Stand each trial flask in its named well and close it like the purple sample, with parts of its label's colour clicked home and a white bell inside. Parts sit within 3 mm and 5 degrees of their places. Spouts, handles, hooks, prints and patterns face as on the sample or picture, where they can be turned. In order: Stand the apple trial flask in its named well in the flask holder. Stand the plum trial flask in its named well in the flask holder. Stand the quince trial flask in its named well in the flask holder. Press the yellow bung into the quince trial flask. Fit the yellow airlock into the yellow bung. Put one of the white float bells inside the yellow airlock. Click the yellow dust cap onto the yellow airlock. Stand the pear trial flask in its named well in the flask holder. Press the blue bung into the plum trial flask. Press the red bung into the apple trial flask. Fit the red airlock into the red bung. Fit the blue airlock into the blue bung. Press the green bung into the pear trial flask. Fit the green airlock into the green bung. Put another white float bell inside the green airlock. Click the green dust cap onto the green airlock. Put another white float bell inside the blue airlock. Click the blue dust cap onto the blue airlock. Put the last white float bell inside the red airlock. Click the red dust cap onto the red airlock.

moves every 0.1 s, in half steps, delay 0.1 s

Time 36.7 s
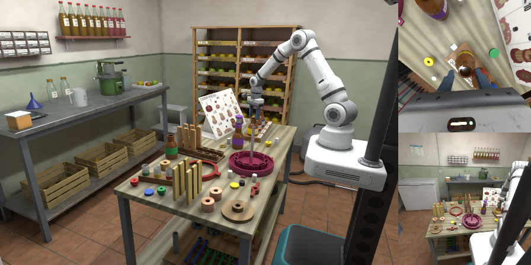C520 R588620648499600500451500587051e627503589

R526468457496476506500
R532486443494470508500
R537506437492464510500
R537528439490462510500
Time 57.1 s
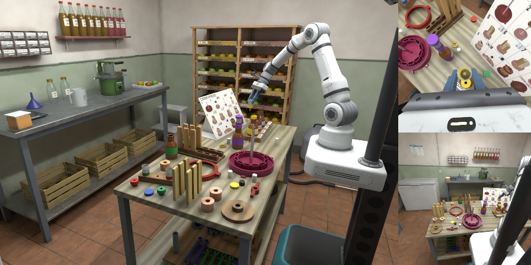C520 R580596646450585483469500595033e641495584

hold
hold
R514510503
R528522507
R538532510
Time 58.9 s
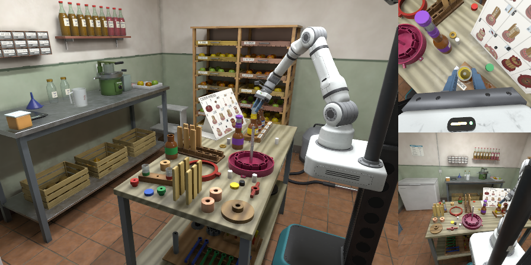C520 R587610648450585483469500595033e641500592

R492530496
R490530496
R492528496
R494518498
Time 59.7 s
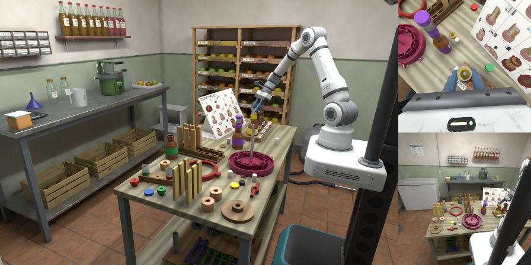C520 R587611648449585483469500595033e641500592

R500504500
hold
hold
R498504498
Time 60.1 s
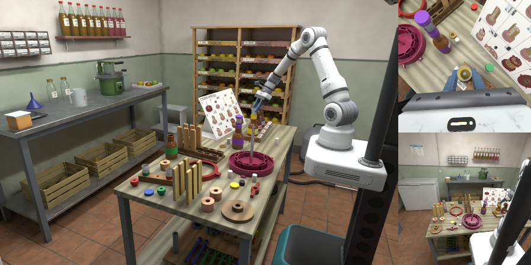C520 R587611648449585483469500595033e641500592

hold
hold
hold
R500500500500500500512
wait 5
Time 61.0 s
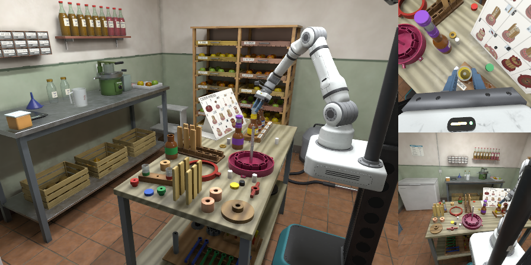C520 R587611648449585484469500595035e641500592

hold
hold
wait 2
R500480500
R500462498
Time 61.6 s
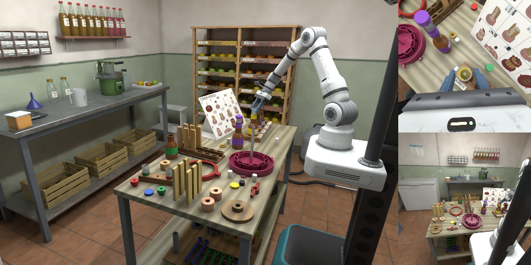C520 R587611648450585484469500595045e641500592

R503454488500498500500
R507458472500496498491
R512466442502488494500
R518470415504478490500
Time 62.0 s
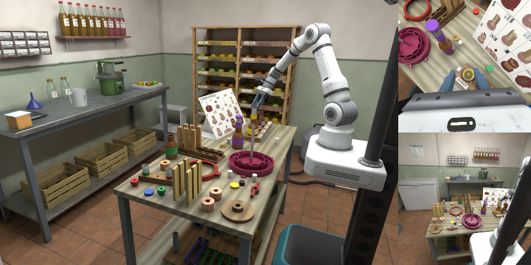C520 R588602644451585483467500594045e643496586

R520478395505470488500
R521484393505466488500
R519488389506464488500
R519492387506462488500
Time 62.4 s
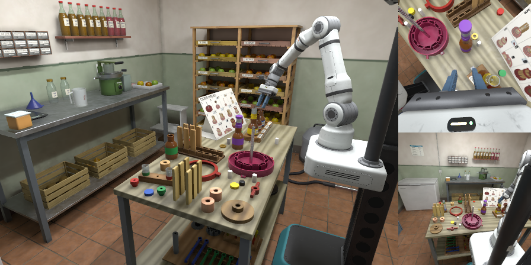C520 R591598623462590477448500585036e646489572

R515496385508462488500
R511500384508462490500
R507504384508462490500
R503508384508462492500
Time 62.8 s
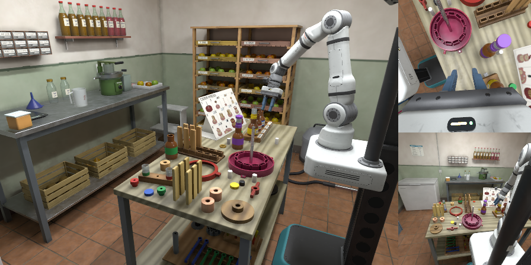C520 R594597600475594475427499569036e649484557

R497514386508460492500
R493518388508460494500
R489524389508462494500
R485528391508462496500
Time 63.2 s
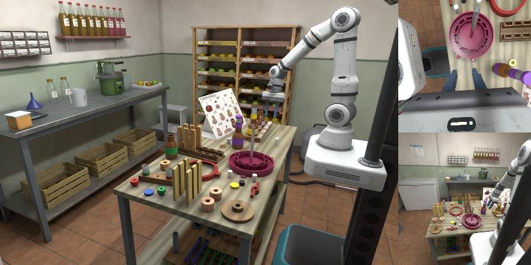C520 R593600576487596476411500546036e653482546

R478534393508462496500
R472538397508462496500
R466544400508462498500
R462548404508462500500
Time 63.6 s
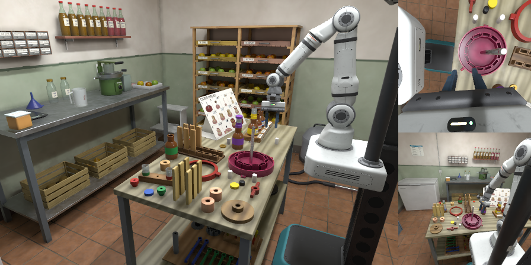C520 R588607555496598481402500520036e651482542

R460552408510462500500
R456556410510462500500
R452560414510462500500
R447562420510462502500
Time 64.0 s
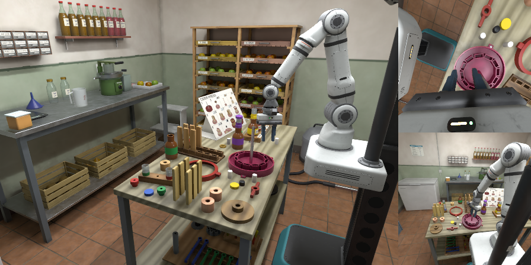C520 R580618536501599488400500493036e637484540

R447564424512464503500
R445566426512466505500
R447566432510472504500
R454564442508480504500
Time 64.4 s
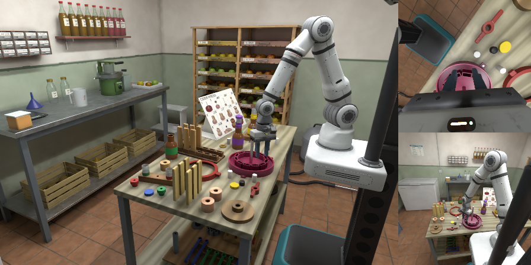C520 R569631520501600497405500468036e618492531

R468550461504488502500
R479534475
R488520490500498502500
R494512496
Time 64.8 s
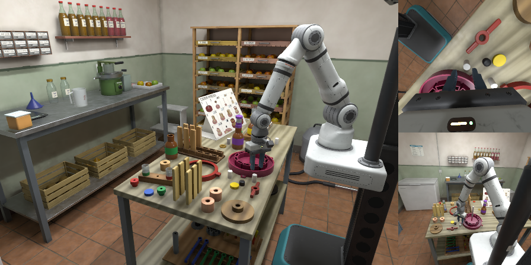C520 R563641513500600500408500461036e606499524

hold
hold
hold
hold
R498512500
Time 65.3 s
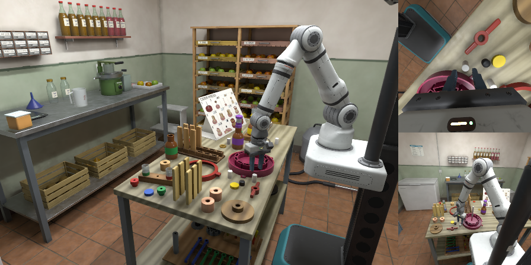C520 R563642513500600500408500461036e605500523

R498526502
R496536502
R496536502
R498528500
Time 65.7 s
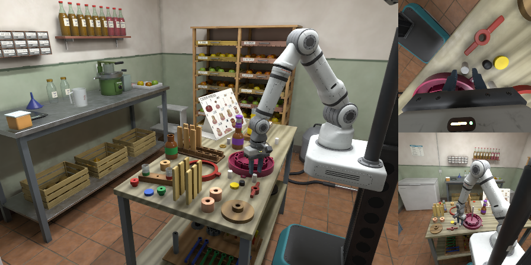C520 R562647513500600500408500461036e601503522

R500516500
hold
hold
R500500500500500500484
hold
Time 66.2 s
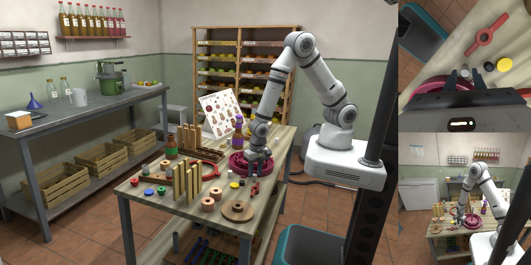C520 R562650513500600500408500461036e598506522

hold
hold
hold
hold
R500478502
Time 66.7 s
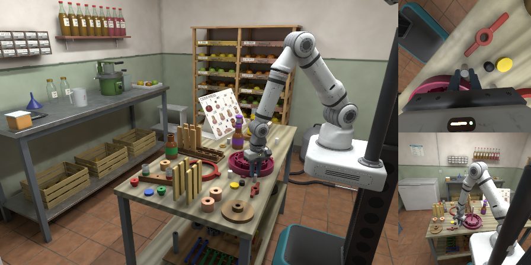C520 R562650513500600500408500461021e598506521

R498456504
R493428518
R489412534
R482404551
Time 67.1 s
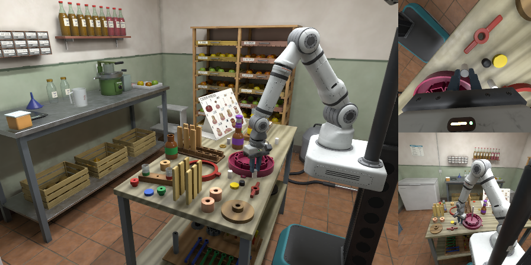C520 R562642514500600500408500461021e604501524

R479408561
R475414571
R475420579
R476426587
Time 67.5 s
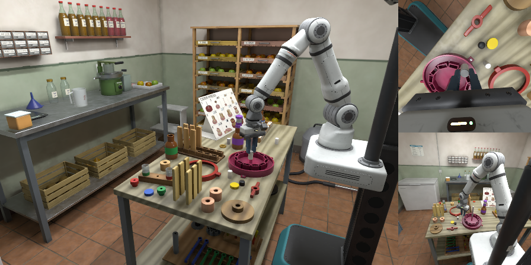C520 R558623526500600500408500461021e616492532

R478430589
R480434593
R484438597
R492446602
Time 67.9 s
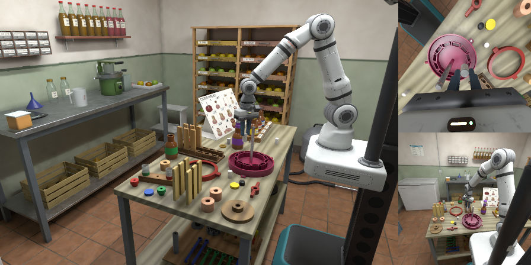C520 R553608545500600500408500461021e624489540

R498452604
R505460608
R511466611
R519474611
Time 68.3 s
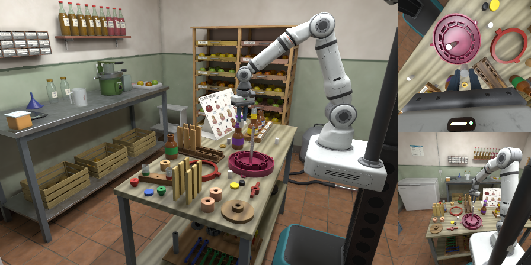C520 R553598566500600500408500461021e628488546

R525478611
R531484609
R535488610
R540490608
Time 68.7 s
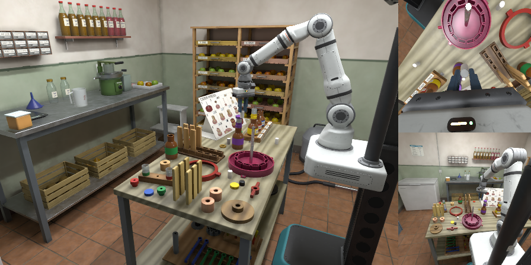C520 R558593589500600500408500461021e630488553

R543490608
R545490608
R546492606
R546494606500500500500
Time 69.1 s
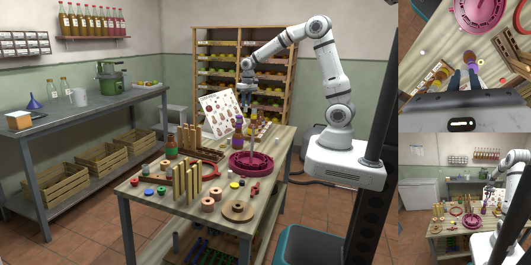C520 R567591611500600500408500461021e632489561

R548494606
R550496606
R548498604
R544500596
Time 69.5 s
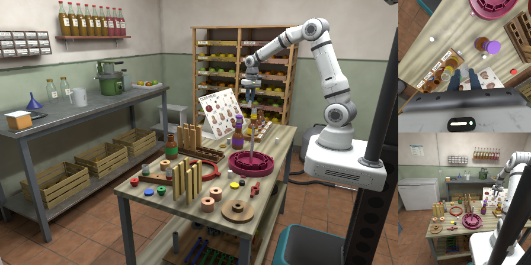C520 R577590633500600499408499461021e633491570

R540504586
R531508561
R520510539
R509508518
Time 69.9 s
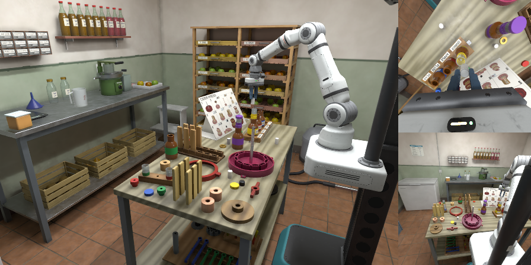C520 R585591650500600499408499461021e633495580

R504506508
hold
hold
R500500500
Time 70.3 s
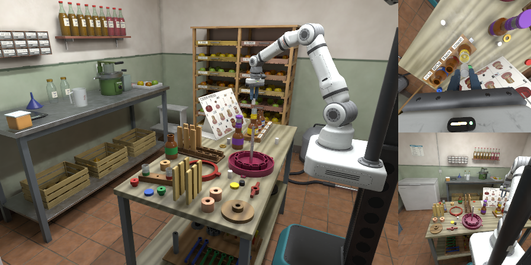C520 R586592653500600500408500461021e633496582

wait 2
R505510486
R509520474
R509526474
R505530484
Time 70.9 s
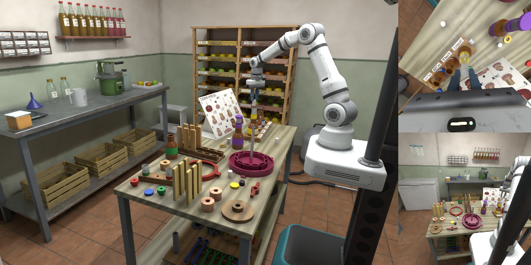C520 R587594650500600500408500461021e633496580

R502530494
R500530498
R500530498
R500532498
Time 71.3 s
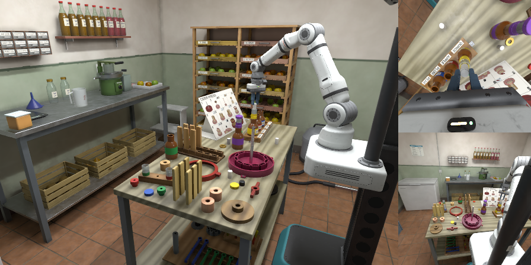C520 R588600648500600500408500461021e633496581

R500526500
R500518500
R500510500
hold
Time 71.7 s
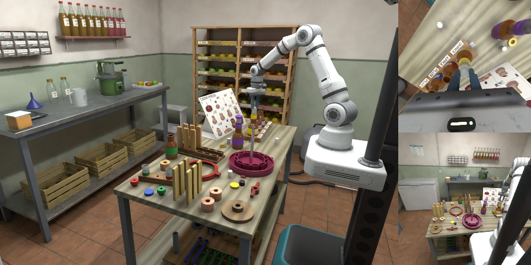C520 R588606648500600500408500461021e631498583

hold
R500500500500500500508
hold
hold
hold
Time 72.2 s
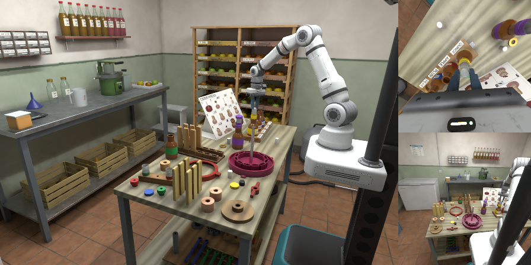C520 R588606648500600500408500461027e631498583

hold
hold
R500484498
R498466490500498500527
R489456466500492500500
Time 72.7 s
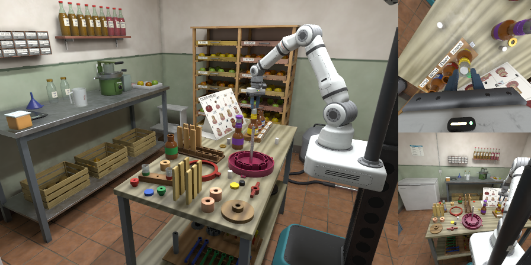C520 R587605648500600500408500461029e631497583

R481456439500486500500
R472460415500476500500
R468462403500468500500
R466470394500464500500
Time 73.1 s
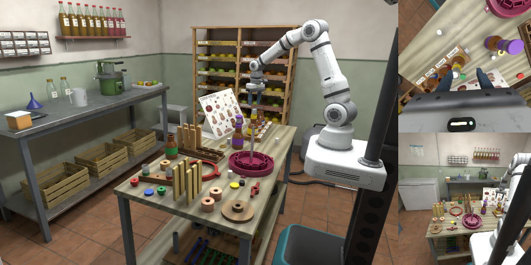C520 R583596635500600500414500449056e634492573

R464476392500462500500
R464484392498460500500
R464488392498460500500
R465494390498460500500
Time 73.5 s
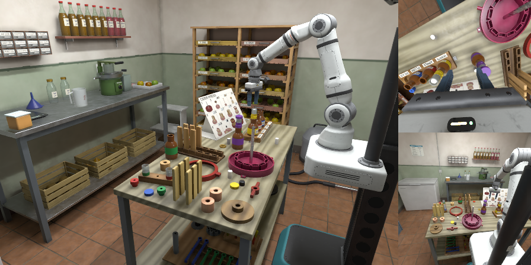C520 R576592613500600500431500428056e636487561

R463496390500460500500
R463502390500462500500
R464506392498462500500
R464512392498462500500
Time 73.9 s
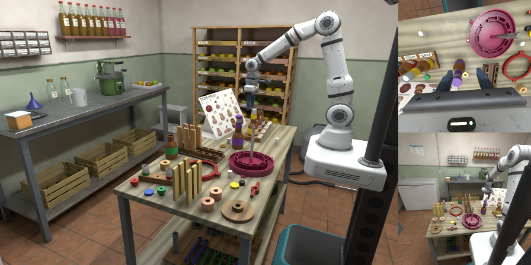C520 R568591590500600501453501412056e638485552

R464518392498460502500
R464524392498460502500
R464528394498460500500
R464534396500462500500
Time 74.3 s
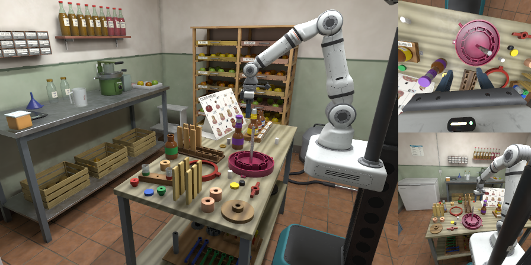C520 R561595568500600500480500402056e636485546

R464540396500462500500
R466546400498460500500
R468550403498460500500
R468558407498460502500
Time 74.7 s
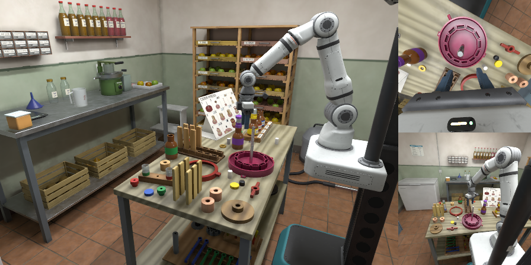C520 R554604548501600501508500400056e628487541

R468562409498462502500
R470568413498462500500
R472570415500462500500
R473574417500460500500
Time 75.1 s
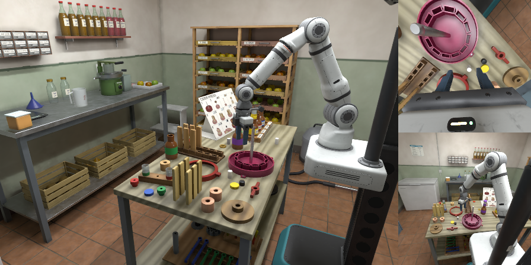C520 R547617529501600500534500406056e616493535

R473578421498460502500
R473582425498462502500
R475582427500468502500
R479580435500474500500
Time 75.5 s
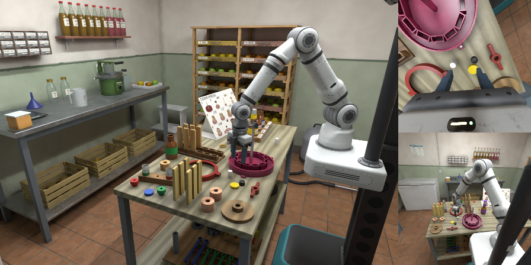C520 R542633513500600500559500419056e602502526

R482572445498482500500
R488554463498490500500
R493536478
R496520490500498502500
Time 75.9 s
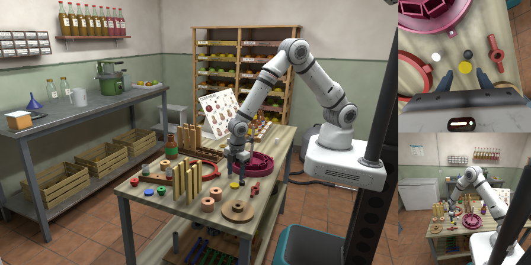C520 R538646503501600500568500426056e592512518

R498512496
hold
hold
hold
